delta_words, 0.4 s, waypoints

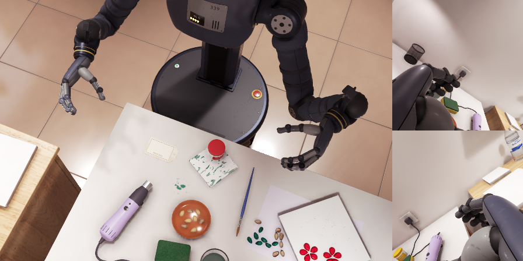R -284 1218 618, 49 28 -83, -84 -11 -53, 72, tips 15 4 125, 21 91 126, 4 92 125, -12 92 122, -28 93 108. L 249 1140 460, -98 17 -5, -4 8 100, 72, tips 15 -4 125, 21 -91 126, 4 -92 125, -12 -91 122, -28 -93 108. Camera 2167, 2 92 40, 100 -2 0

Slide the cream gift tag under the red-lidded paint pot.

R right 63 down 38 near 17 tipaway 17 ccw 9 tipleft 18 open 1t500499500i500500500m500499500r500500500l500500500 L left 43 down 59 away 26 tipnear 1 cw 7 tipright 17 open 1t500501500i500500500m500501500r500500500l500500500
